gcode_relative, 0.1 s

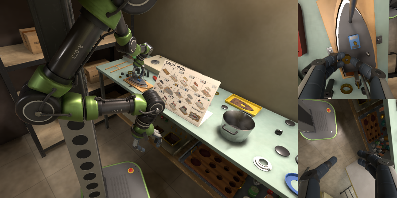R 161 -216 152, 31 1 -95, 95 4 31, 49, tips 0 -34 146, 12 32 147, -12 32 147. L 332 573 55, 1 0 -100, -99 -11 -1, 12, tips 0 15 145, 12 -14 147, -12 -14 146. Base. Camera -28 -694 775, 28 76 -59, 95 -31 4

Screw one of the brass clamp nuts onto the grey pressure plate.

T1 G91 G1 X0.0 Y0.0 Z0.0 A0.0 B0.0 C0.0 S49.5
T2 G91 G1 X0.0 Y0.0 Z0.0 A0.0 B0.0 C0.0 S0.0
T2 M100 (thumb) 0.0 4.0 1.8
T2 M100 (index) 0.0 -2.0 0.6
T2 M100 (middle) 0.0 -3.4 1.2
